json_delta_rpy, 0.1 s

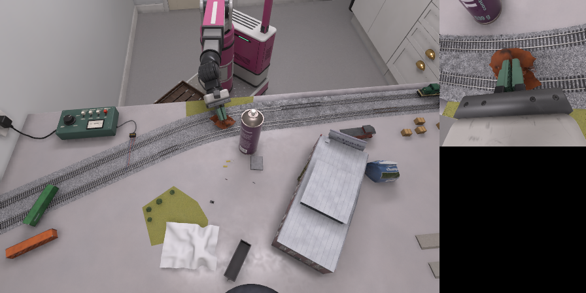R 548 553 32, 36 66 -66, 88 -47 1, 4. Camera 1014 952 832, -38 -34 -86, -64 76 -2

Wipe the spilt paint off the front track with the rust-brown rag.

{"arm": {"position": {"x": 2.5, "y": 0.3, "z": -1.0}, "grip": 0.00}}
